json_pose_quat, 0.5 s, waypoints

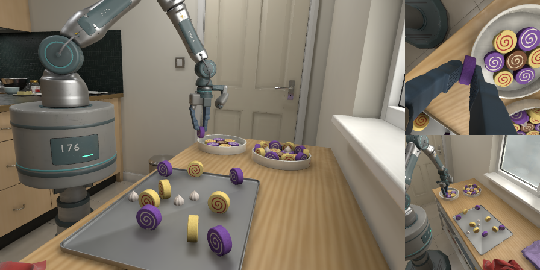R 186 500 102, 0 -1 -100, 29 96 -1, 19. Base. Camera 1081 -135 335, -79 56 -23, 57 82 3
{"arm": {"position": [0.186, 0.500, 0.102], "rotation": [0.003, 0.146, 0.989, -0.003], "gripper": 0.019}, "base": [0.000, 0.000, 0.000]}

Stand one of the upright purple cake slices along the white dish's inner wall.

{"arm": {"position": [0.158, 0.529, 0.090], "rotation": [-0.001, 0.146, 0.989, 0.000]}}
